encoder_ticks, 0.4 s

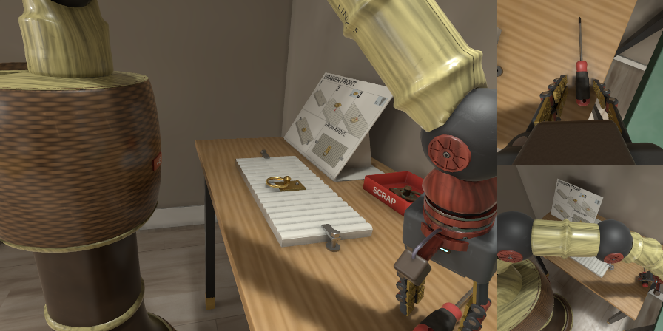R joints 35 52 37 48 27 42 -94, 691 -355 22, 24 20 -95, 64 -77 -1, 56. Torso joints 364. Base. Camera 430 -694 358, -2 93 -37, 100 3 4
2443,2636,2467,2591,2354,2525,978,56,364,0,0,2048

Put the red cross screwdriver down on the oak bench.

2476,2512,2526,2669,2448,2531,876,100,364,0,0,2048
